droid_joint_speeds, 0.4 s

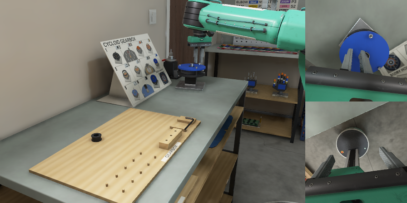R joints 143 42 -100 125 -44 89 -100, 347 -140 377, 0 1 -100, 0 -100 -1, 110. L joints 97 2 -97 69 -81 86 28, 643 -83 143, 0 0 -100, 61 79 0, 18. Torso joints 617. Base. Camera -23 1126 403, 59 -74 -33, -78 -62 0

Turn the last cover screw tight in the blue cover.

[0.00, 0.00, 0.00, 0.00, 0.00, 0.00, 0.00, 0.00, 0.06, 0.12, -0.08, 0.18, 0.06, -0.07, 2.10, 0.84, 0.000, 0.000, 0.000, 0.000]
